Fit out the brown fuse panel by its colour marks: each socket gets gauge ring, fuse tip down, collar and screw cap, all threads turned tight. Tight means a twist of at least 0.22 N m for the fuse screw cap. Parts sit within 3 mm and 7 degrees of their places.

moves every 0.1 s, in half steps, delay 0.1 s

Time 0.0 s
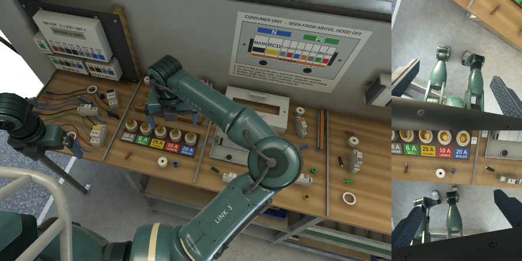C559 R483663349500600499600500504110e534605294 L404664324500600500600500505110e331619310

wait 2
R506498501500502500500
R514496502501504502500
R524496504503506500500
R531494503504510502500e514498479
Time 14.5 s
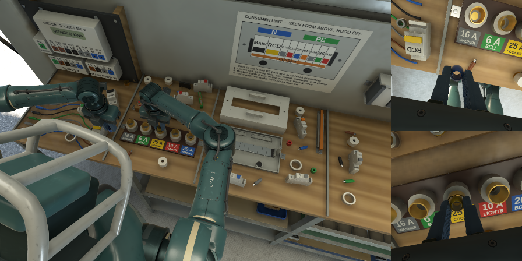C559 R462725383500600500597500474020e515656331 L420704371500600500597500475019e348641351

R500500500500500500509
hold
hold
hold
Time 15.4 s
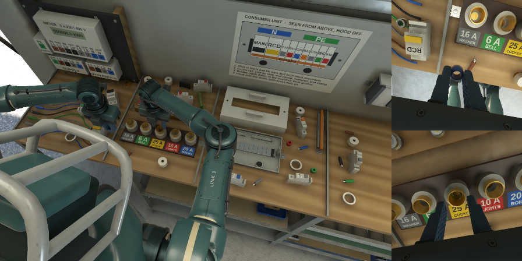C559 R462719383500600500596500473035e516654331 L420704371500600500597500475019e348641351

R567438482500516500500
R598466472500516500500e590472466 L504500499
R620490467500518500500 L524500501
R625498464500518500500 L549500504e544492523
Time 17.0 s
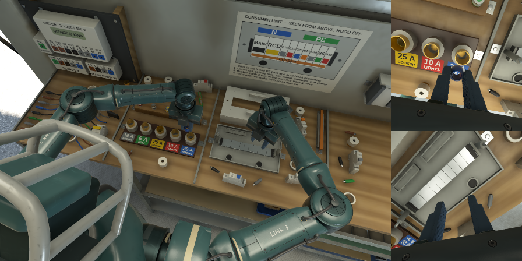C559 R558708356500600500571500430035e571647284 L491712374500600500597500475019e418646356

R625500464500518500500 L504534505
R628500464499518498500
R628500464499516498500e504498479 L498502501
R623502465500516500500e502496493
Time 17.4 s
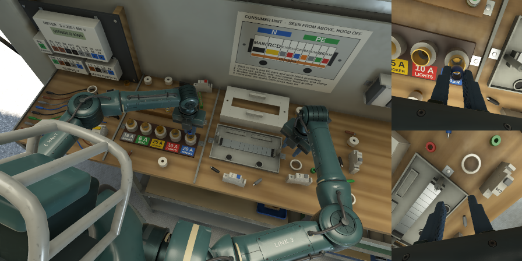C559 R585708348500600500562500421035e574648275 L493717375500600501597500475019e421651355

R616512468500516500500
R603530471500516500500
R572560481500512500500
R539582491502508499500
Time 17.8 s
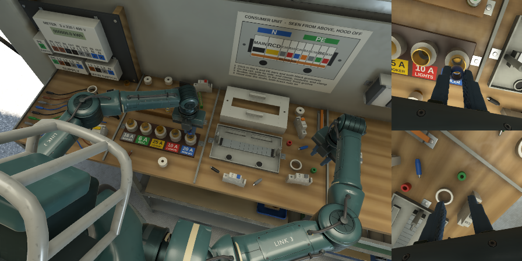C559 R608712342499600500552500415035e574648275 L493718375500600501597500475019e421651355

R514580499
R503560500
R498532501499500498500
hold
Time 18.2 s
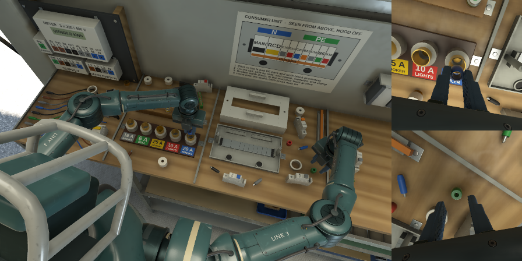C559 R611727341500600500550500414035e572655279 L493717375500600500597500475019e421651355

hold
hold
hold
R500520500 L502512499
R501538502 L502522499
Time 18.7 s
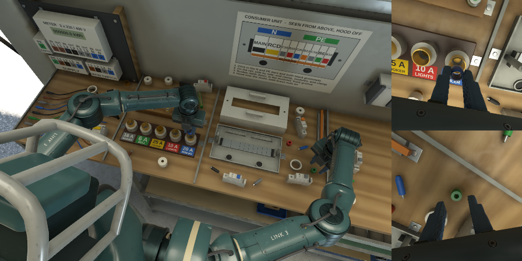C559 R611727341500600500550500414035e572655279 L493717375500600500597500475019e421651355

R501542502 L500526500
R501532502500500500465 L500520503
R500518500 L500518500
R498508501 L500516500
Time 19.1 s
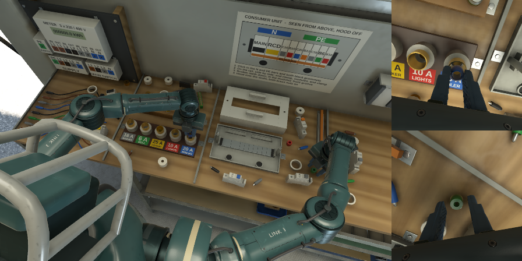C559 R611735341500600500550499414025e571658281 L493722375500600500597500474019e422654354

hold
L500502500500500500510
hold
hold
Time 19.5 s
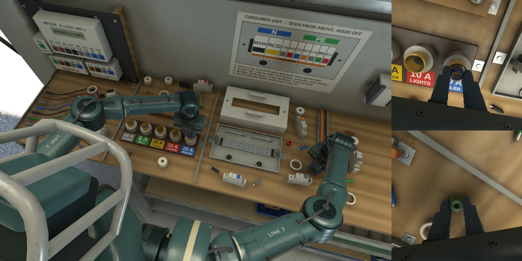C559 R611735341500600500550499414020e571658281 L493724375500600500597500474021e422655354

hold
hold
hold
R500478500 L500480500500494500500
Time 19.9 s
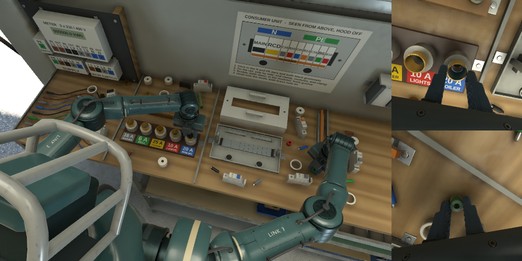C559 R611735341500600500550499414020e571658281 L493724375500600500597500474029e422655354

R500452500 L498456501499488498506
R500414497 L484430503499478498500
R499388498 L464422503498472501500
R484386503500494500500 L432440508500466500500
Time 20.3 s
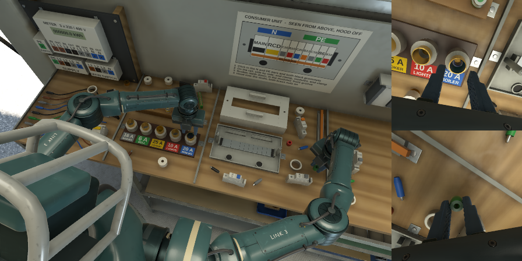C559 R611726341500600500550500414020e572654279 L492716375501600500599499483035e419651356

R465406508500490500500 L403468514500464500500e401464531
R431442520500486500500 L386488518500462500500e388472526
R399474530500484500500e502484490 L382496516498462501500e384478516
R377494535498484501500 L380502514498462501500
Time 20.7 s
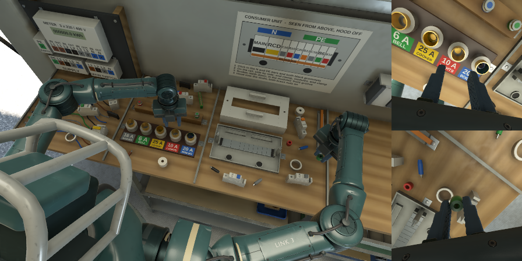C559 R603706343501600500556500417020e574647274 L474707377501600501600499508035e401643361

R368498537498484501500 L379502515498462501500
R365500537501484502500 L380502517498462501500
R366502538501482502500 L380500517500462500500
R366500538500482500500 L380500517500462500500e396496476
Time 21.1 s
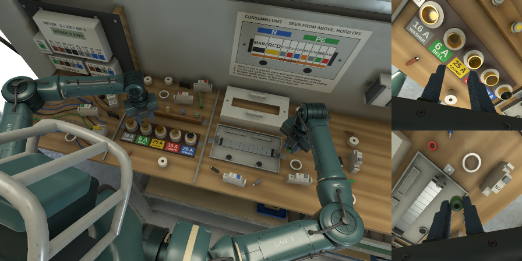C559 R573706351500600500566500425020e573646277 L446707381500600500592500538035e371642360

R366500538500484500500 L382500516498462501500e397494468
R366500538500484500500 L382500516498462501500e406496463
R366502538500482503500 L380500514500462500500e408502456
R366500538501482502500 L382500516500462500500e410500449
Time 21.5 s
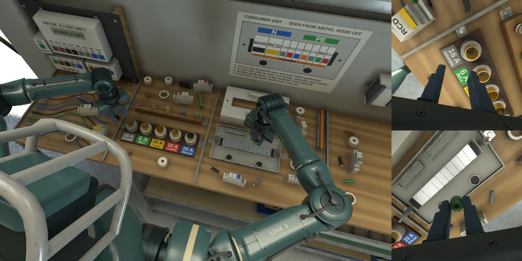C559 R545706359501600500575499434020e568646290 L421707384501600500578500562035e350642353

R368498537500484500500e457494574 L382502516498464501500
R366498538500484500500e446490580 L386512515498464501500
R366500538500482500500 L398528513500466500500
R368502537500482500500 L426558511500474500500
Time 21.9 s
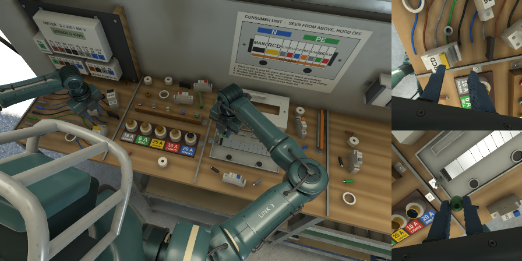C559 R521705366500600500581500442020e560645303 L399708387501600500562500579035e338642344

R368500537501484502500 L459582507501482502500
R368500537501484502500 L484580503
R366500538500482500500 L496560501
R365500537500482500500 L500532500500500500500
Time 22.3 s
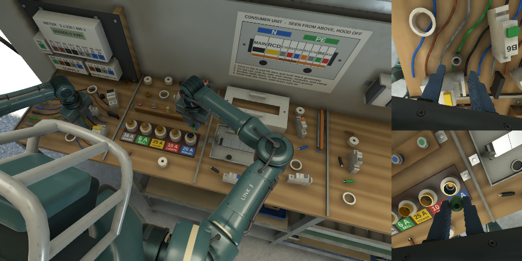C559 R493706374500600500588500453019e544645319 L389722388500600500550500587035e334648341

R365500537501484502500
R368500537501484502500
R372506536501484502500
R391528531500484500500
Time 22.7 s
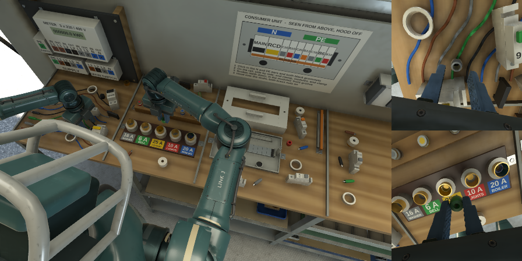C559 R465706382500600500593500464019e520646330 L389726388500600500550500587035e334649341

R416550524500486500500
R453558515501490502500
R481554508503494500500
R498534504
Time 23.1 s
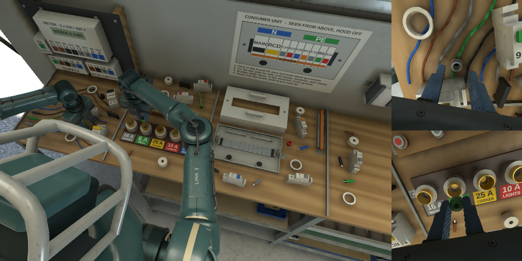C559 R447714386500600499596500473019e499651333 L389726388500600500550500587035e334649341

R501514502500498500500
hold
hold
R502510499 L500512500
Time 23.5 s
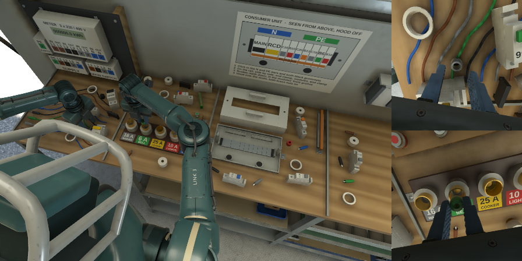C559 R446718387500600500597500475019e498654333 L389726388500600500550500587035e334649341

R502522499 L502524499
R500526500 L502532499
R500520500 L502530499
R500516500 L500526500e508504507
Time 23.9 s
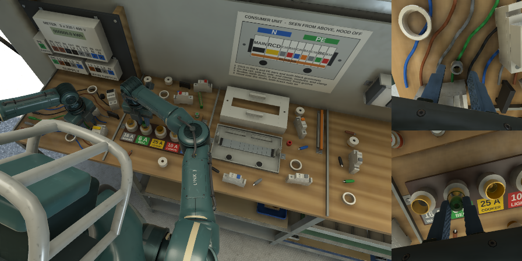C559 R447722387500600500597500474019e498656333 L389731388500600500550500587035e335652342

R501516502 L500520500500500500465e508502507
L500512500e501498502
R500504500500500500510
L501500502
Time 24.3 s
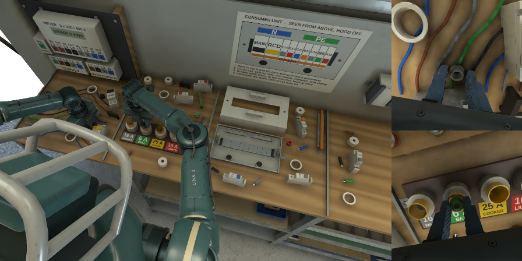C559 R447725387500600500597500474019e497657333 L389735388500600500550500587024e336652343

hold
hold
hold
hold
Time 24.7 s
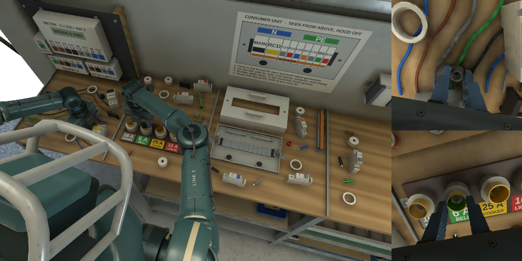C559 R447725387500600500597500474029e497657333 L389735388500600500550500587019e336652343

R502478499502504499500 L500478500
R504454499502510499505 L499452498
R517428499503516500500 L499420498
R537422495503522500500 L502402499500502500500
R575440491502526499500 L507400499500518500500
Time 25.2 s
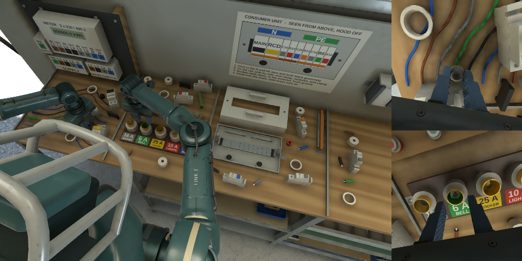C559 R448716387500600501595500468034e501652333 L389726388500600500550500587019e334649341

R608470487502528499500 L516412500498536501500
R628490487502530499500 L538436503498550501500e518476516
R635496486502532499500 L563460505500556500500e540476534
R638500486502532499500 L576482505500558500500
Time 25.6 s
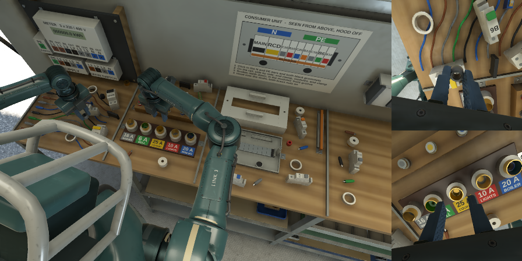C559 R468708385501600503587500450034e520647330 L393708388500600500568500574019e334644341

R637500485502532499500 L582494506500556500500
R635500486502532499500 L586500505500556500500
R635500486502532499500e577488448 L586502505500558500500
R637502485500532497500e568490448 L585504506502558499500
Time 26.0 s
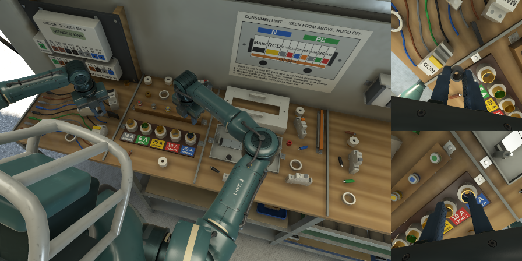C559 R500708381503600504571501429034e545645318 L412705389500600500594500535019e350641352

R635500483500532497500 L582508506502558499500
R635500483500532497500 L572528506500556500500
R637500485502532496500 L558548505500554500500
R637500485502532496500 L535558502500544500500
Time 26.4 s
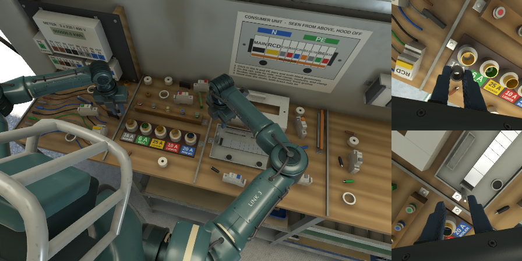C559 R529708378505600503552500415034e557645306 L428709391500600500600500494019e362644358

R637498485500532497500 L514552502502532499500
R635498483500532497500 L503530500502516499500
R634500484500532497500
R635500483502532496500 L500500500500500500500
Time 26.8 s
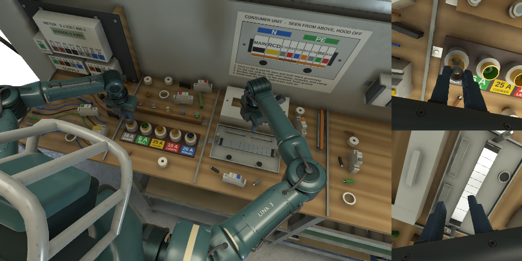C559 R557708375508600503531500405034e563646299 L431718391500600500597500475019e364648359

R634502484502530496500
R627510485500530497500
R614526488500528497500
R579556493500522497500
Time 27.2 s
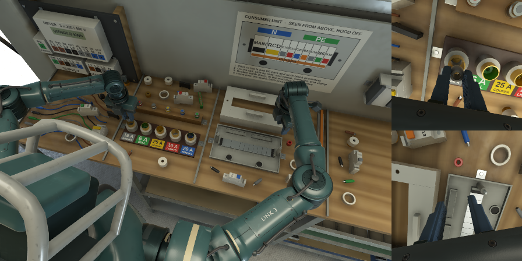C559 R582708372510599501512500401034e564647297 L431718391500600500597500475019e364648359

R544582498500514497500
R516582500
R504562502
R498534501
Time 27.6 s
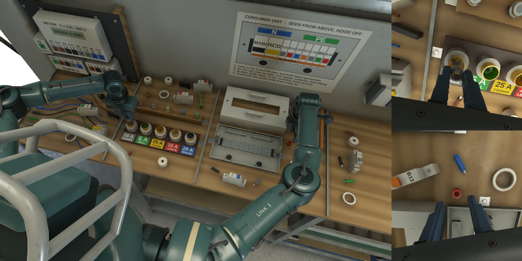C559 R593722370512599500500500400034e561654301 L431718391500600500597500475019e364648359

R498512501
hold
hold
hold
R498512501 L500510500
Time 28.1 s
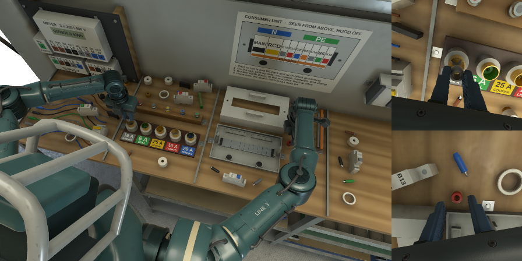C559 R593727370512599500501500400034e560656302 L431718391500600500597500475019e364648359

R498524501 L500520500
R498532501 L500524500e504502502
R501530502 L500520500
R500526500 L500516500
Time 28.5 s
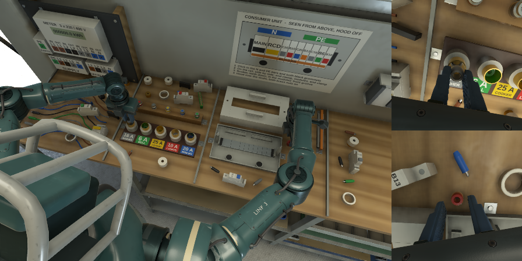C559 R593732371512599500501500400034e559659303 L431722391500600500597500475019e365649359

R500520500500502500466 L500516500
R500514500 L500510500
L500504500500500500510
hold
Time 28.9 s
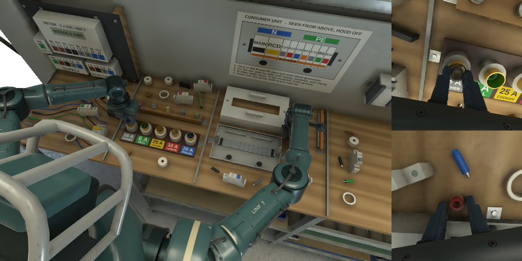C559 R593735371512599500500500400021e558661304 L431724391500600500597500475020e365650359

hold
hold
R500500500
hold
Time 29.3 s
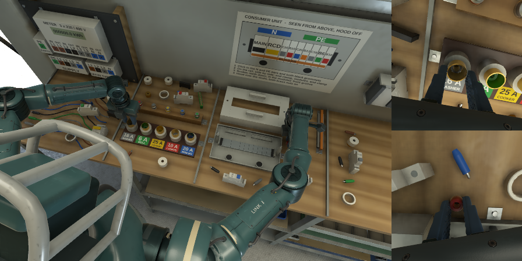C559 R593735371512599500500500400019e558661304 L431724391500600500597500475029e365650359

hold
R500480500 L500478503
R500454500 L502456509500500500506
R500418500e517452483 L509448531
R499396498500498500500 L516460559
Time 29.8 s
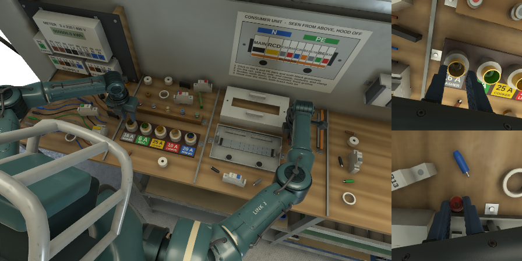C559 R593729371512599500500500400019e559659303 L431718392500600500597500475033e365648359

R490392500500488500500 L523476586
R474406500500480500500 L525492598
R441434504500472500500 L522500585
R408466507498468501500 L517502563
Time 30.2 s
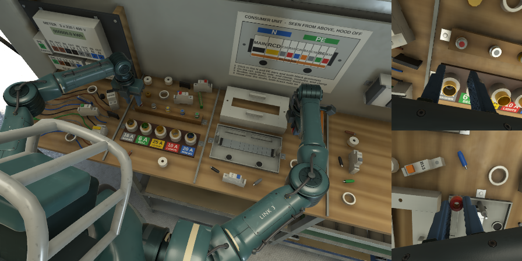C559 R589708371513599502510500400019e563648298 L436714410500600499597500475035e377648362

R384490509498466501500 L509502534
R377498510500464500500
R373500508500462500500
R371500509500462500500e490494516 L500500500
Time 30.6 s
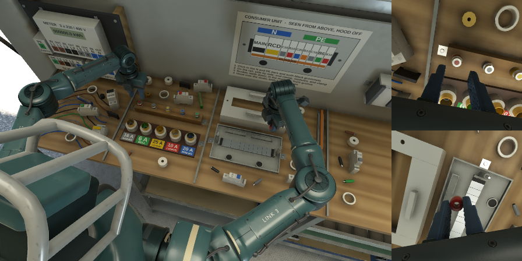C559 R562706373512599505538500408019e565645296 L437714416500600500597500475035e386649363

R371500509498464501500e483492527
R369502510498462501500e476494534
R371502509498462501500e472494538
R372502511500462500500
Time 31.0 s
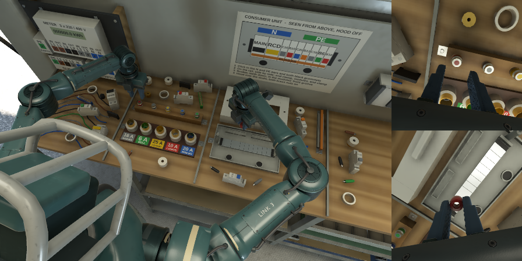C559 R535706375510599507562499421019e560644303 L437715416500600500597500475035e386650363

R372498511501464502500
R371500509501464502500
R371500509500462500500
R371500509500462500500
